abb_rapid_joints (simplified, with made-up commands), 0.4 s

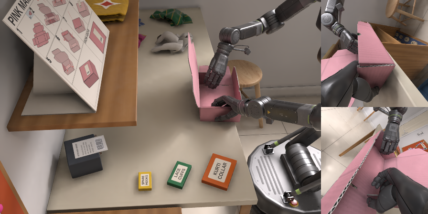R joints 27 28 -38 95 51 -58 -51, 484 -106 824, 35 -6 -93, 22 98 2, 32, tips 15 23 124, 21 70 125, 4 70 125, -12 71 122, -27 73 109. L joints 58 46 -93 93 55 -9 -45, 507 117 823, 68 -7 -73, 5 100 -6, 5, tips 13 -36 123, 20 -56 124, 4 -58 124, -13 -59 121, -27 -62 109. Torso joints 353. Base. Camera 784 1086 1750, -4 -75 -66, -100 7 -2
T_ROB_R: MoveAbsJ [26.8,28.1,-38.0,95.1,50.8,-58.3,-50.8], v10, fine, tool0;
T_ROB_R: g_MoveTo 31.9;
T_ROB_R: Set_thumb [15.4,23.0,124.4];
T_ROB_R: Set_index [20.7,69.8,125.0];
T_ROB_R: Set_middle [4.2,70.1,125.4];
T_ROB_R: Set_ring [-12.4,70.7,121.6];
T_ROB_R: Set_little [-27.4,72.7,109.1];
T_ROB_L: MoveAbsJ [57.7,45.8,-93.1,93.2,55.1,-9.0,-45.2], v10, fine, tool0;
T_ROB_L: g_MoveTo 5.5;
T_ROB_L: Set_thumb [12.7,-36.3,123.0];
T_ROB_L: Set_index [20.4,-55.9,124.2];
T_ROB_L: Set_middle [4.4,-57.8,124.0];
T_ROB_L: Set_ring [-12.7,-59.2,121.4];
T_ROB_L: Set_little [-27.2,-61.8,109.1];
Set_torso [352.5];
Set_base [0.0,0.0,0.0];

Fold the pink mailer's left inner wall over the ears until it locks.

T_ROB_R: MoveAbsJ [27.0,28.1,-38.0,94.9,50.9,-58.3,-50.8], v10, fine, tool0;
T_ROB_R: g_MoveTo 31.6;
T_ROB_R: Set_thumb [15.4,23.3,124.3];
T_ROB_R: Set_index [20.7,69.0,125.8];
T_ROB_R: Set_middle [4.2,70.2,125.4];
T_ROB_R: Set_ring [-12.4,70.9,121.6];
T_ROB_L: MoveAbsJ [54.4,44.9,-91.7,90.7,51.9,-7.0,-45.8], v40, fine, tool0;
T_ROB_L: g_MoveTo 0.0;
T_ROB_L: Set_thumb [16.4,-47.5,119.4];
T_ROB_L: Set_index [20.7,-52.3,123.1];
T_ROB_L: Set_middle [4.5,-55.8,123.3];
T_ROB_L: Set_ring [-12.4,-57.9,121.5];
T_ROB_L: Set_little [-27.4,-61.9,109.1];
Set_base [0.2,0.0,0.0];
